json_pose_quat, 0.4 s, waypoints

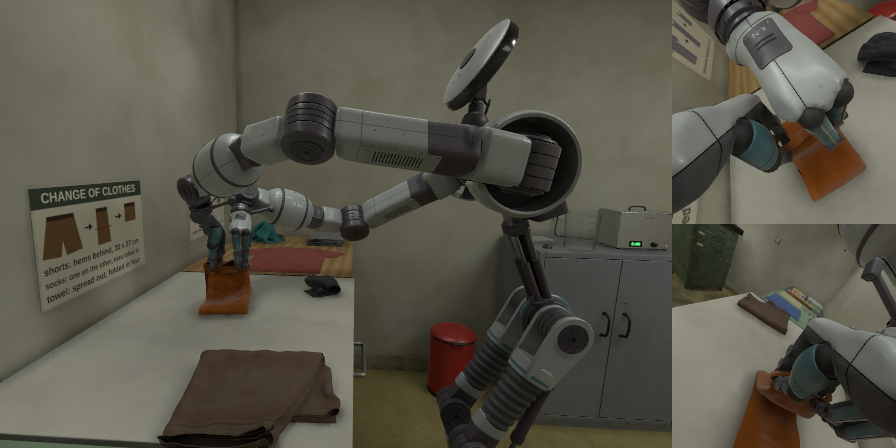R 772 -36 977, -3 22 -97, -11 97 22, 0, tips 23 41 153, 30 60 154, 10 60 154. L 859 -30 973, -2 22 -97, -9 97 22, 1, tips 23 -49 153, 30 -72 154, 6 -68 154. Base. Camera 429 1073 1291, 5 -99 -16, -100 -5 2
{"right": {"position": [0.772, -0.036, 0.977], "rotation": [0.007, 0.054, -0.992, -0.112], "gripper": 0.000, "thumb": [0.023, 0.041, 0.153], "index": [0.030, 0.060, 0.154], "middle": [0.010, 0.060, 0.154]}, "left": {"position": [0.859, -0.030, 0.973], "rotation": [0.004, 0.047, -0.992, -0.113], "gripper": 0.001, "thumb": [0.023, -0.049, 0.153], "index": [0.030, -0.072, 0.154], "middle": [0.006, -0.068, 0.154]}, "base": [0.000, 0.000, 0.000]}

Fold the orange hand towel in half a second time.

{"right": {"position": [0.782, -0.089, 0.930], "rotation": [0.008, 0.062, -0.986, -0.152], "thumb": [0.026, 0.077, 0.138], "index": [0.028, 0.036, 0.142], "middle": [0.007, 0.050, 0.148]}, "left": {"position": [0.869, -0.081, 0.928], "rotation": [0.007, 0.055, -0.987, -0.152], "gripper": 0.000, "thumb": [0.026, -0.082, 0.137], "index": [0.029, -0.049, 0.144], "middle": [0.007, -0.058, 0.149]}, "base": [0.000, 0.000, -0.001]}
